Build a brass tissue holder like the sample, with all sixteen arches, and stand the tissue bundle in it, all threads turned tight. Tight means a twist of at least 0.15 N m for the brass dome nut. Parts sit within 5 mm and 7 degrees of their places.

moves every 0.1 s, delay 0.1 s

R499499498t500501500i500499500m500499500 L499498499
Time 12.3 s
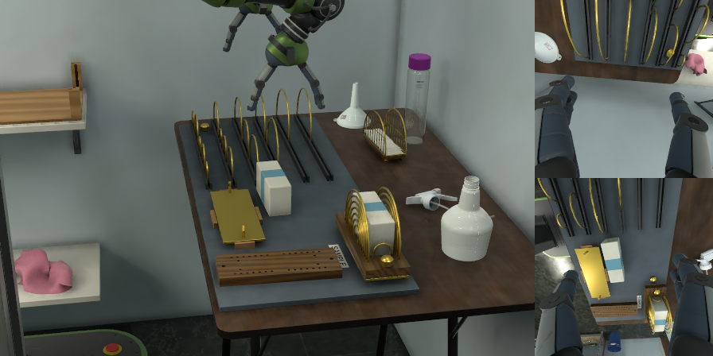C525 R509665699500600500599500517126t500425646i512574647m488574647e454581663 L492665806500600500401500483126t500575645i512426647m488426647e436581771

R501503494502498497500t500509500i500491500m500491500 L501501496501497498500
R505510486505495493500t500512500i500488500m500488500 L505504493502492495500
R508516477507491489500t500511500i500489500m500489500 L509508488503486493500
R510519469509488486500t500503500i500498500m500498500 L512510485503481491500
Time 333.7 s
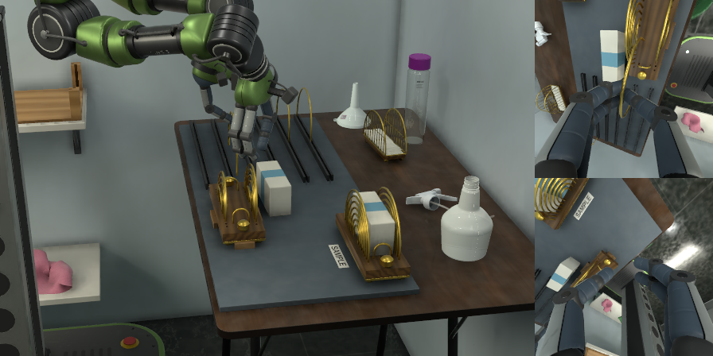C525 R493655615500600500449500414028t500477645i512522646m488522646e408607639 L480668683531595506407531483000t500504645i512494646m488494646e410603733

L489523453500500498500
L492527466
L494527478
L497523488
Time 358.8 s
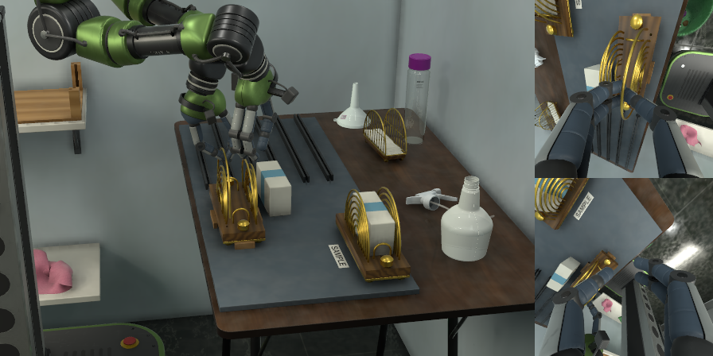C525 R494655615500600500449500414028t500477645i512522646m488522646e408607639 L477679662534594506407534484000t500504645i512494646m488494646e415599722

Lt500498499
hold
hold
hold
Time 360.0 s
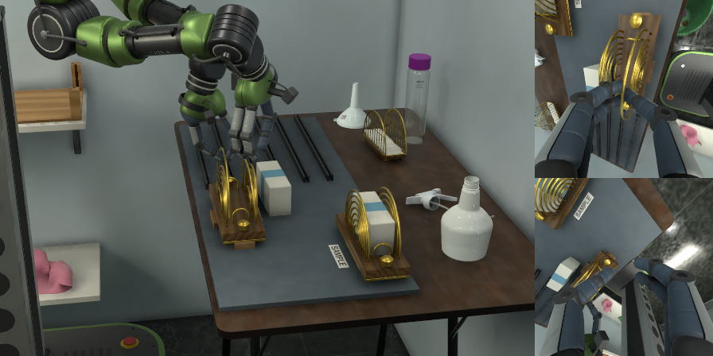C525 R493655615500600500449500414028t500477645i512522646m488522646e408607639 L477679663534594506407534484000t500504645i512494646m488495646e415599722

L497501496505501501500
L496501496506501501500
L497501496506501501500
L497501497506500501500
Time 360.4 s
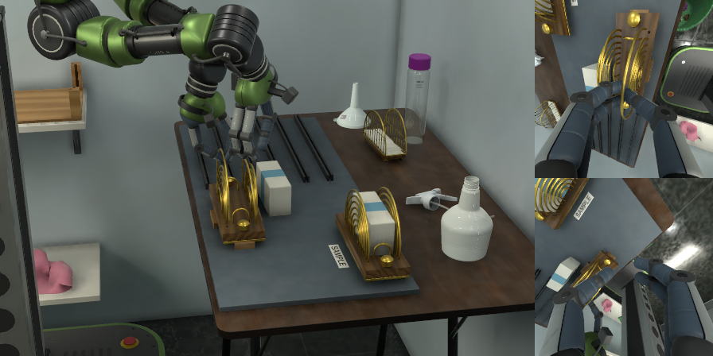C525 R493655615500600500449500414028t500477645i512522646m488522646e408607639 L476679662533594510407534486000t500504645i512494646m488495646e417597719

L498503499
L498505500
L498508501
L499508501
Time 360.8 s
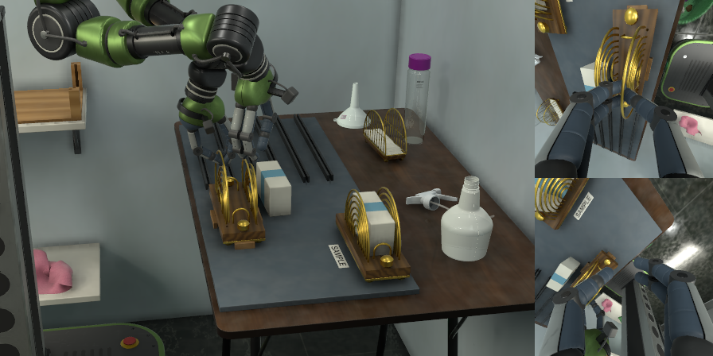C525 R493655615500600500449500414028t500477645i512522646m488522646e408607639 L476681661531594515407533488000t500504645i512494646m488495646e419596716

Lt500496499
hold
hold
hold
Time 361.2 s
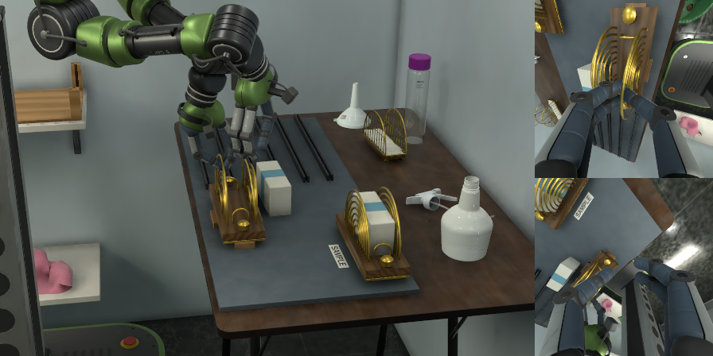C525 R493655615500600500449500414028t500477645i512522646m488522646e408607639 L476683661531594515407533488000t500504645i512494646m488494646e420595715

hold
Lt500498498
Lt500504500i500497500m500497500
Lt500513500i500490500m500490500
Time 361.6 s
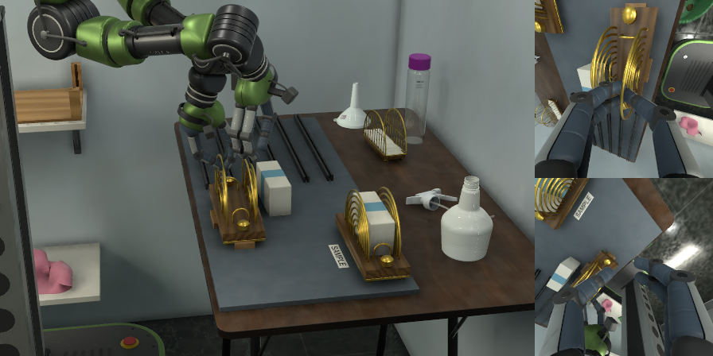C525 R493655615500600500449500414028t500477645i512522646m488522646e408607639 L476683661531594515407533488000t500504645i512494646m488494646e420595715

Lt500516500i500487500m500487500
hold
hold
hold
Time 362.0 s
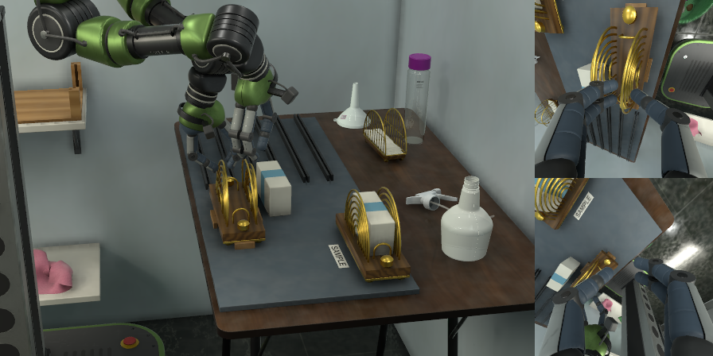C525 R493655615500600500449500414028t500477645i512522646m488522646e408607639 L476683661531594515407533488019t500519645i512483646m488483646e420595715

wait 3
L500501501t500507500i500492500m500492500
L502502501t500516500i500484500m500484500
L504503501i500485500m500485500
L505503501
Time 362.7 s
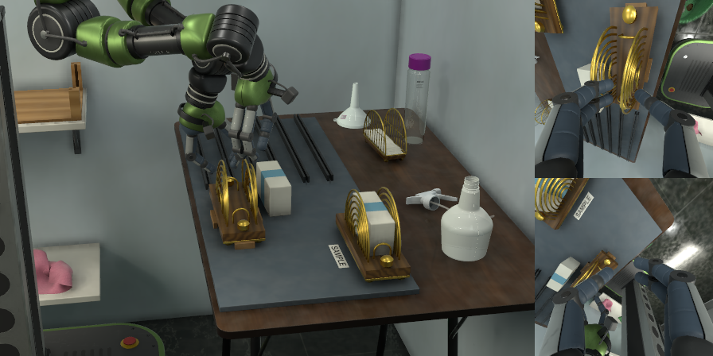C525 R493655615500600500449500414028t500477645i512522646m488522646e408607639 L476683661531594515407533488035t500527645i512475647m488475646e420595715

L505504502t500504500
L505504502i500498500
L505503502
L505503501
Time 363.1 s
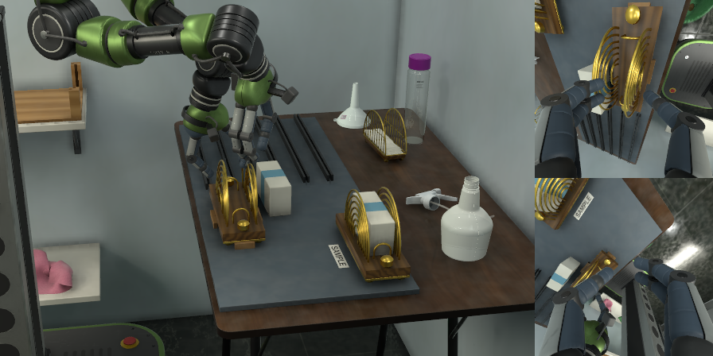C525 R494655615500600500449500414028t500477645i512522646m488522646e408607639 L478685661531594515406533488054t500536645i512465646m488465646e422594714

L504502501
L502502501
hold
L500500501
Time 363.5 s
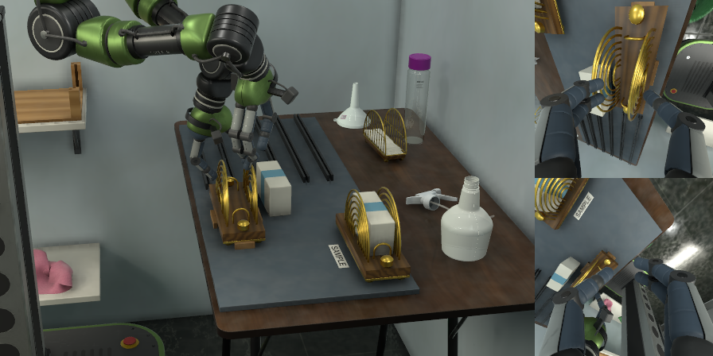C525 R493655615500600500449500414028t500477645i512522646m488522646e408607639 L480686661531594515407533488055t500536645i512465646m488465646e424592712

hold
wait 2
Rt500499501i500501501
Rt500488503i500512503m500512503
Rt500465502i500537502m500537502
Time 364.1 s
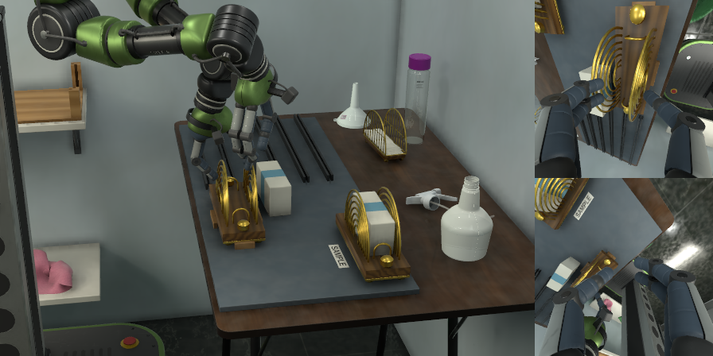C525 R493655615500600500449500414030t500476646i512523647m488523647e408607639 L480686662531594515407533488055t500536645i512465646m488465646e424592712

Rt500438491i500560493m500560493
Rt500441485i500564482m500563482
Rt500454479i500541483m500541483
Rt500476485i500525485m500525485
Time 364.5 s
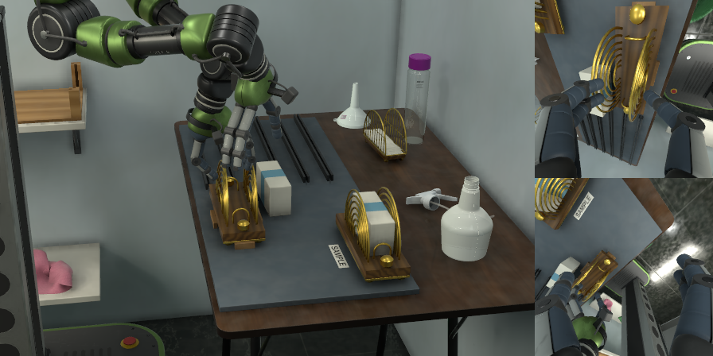C525 R493655615500600500449500414126t500414638i512586640m488586640e408607639 L480686661531594515407533488055t500536645i512465646m488465646e424592712

hold
Ri500506495
Rt500504503i500497502m500496502 L499497501
Rt500512509i500487508m500487508 L499484501
